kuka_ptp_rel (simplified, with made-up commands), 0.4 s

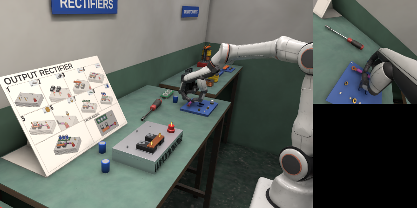R joints 33 0 104 13 55 -63, 568 -218 27, 0 -1 -100, 100 4 0, 0, tips 24 52 154, 26 79 157, 9 61 93, -14 58 83, -30 58 75. Torso joints 256. Base. Camera 155 950 476, 43 -83 -36, -88 -48 6

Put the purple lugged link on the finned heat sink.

PTP_REL {A1 -5.71, A2 -5.92, A3 0.86, A4 -6.01, A5 2.71, A6 8.75}
SET_middle({middle_x 0.0, middle_y 2.4, middle_z -2.3})
SET_ring({ring_x -0.8, ring_y 0.9, ring_z -3.3})
SET_little({little_x -0.5, little_y 1.1, little_z -2.9})
